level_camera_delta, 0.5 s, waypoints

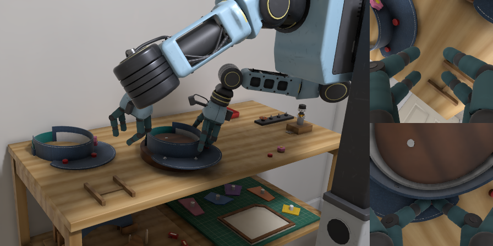R 78 508 1232, -32 95 -2, -8 0 100, 112, tips 19 -89 118, 19 88 118, -19 8 127, -19 -8 126. L -135 440 1098, -29 93 23, 86 36 -37, 27, tips 18 22 131, 19 -21 131, -19 -22 131, -19 22 131. Base. Camera 1365, 2 34 94, 100 -5 0

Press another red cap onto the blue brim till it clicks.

R500501500500501500500i500500500m500514501r500485502 L500500500501501499501i500500500m500500500r500500500 B500500500
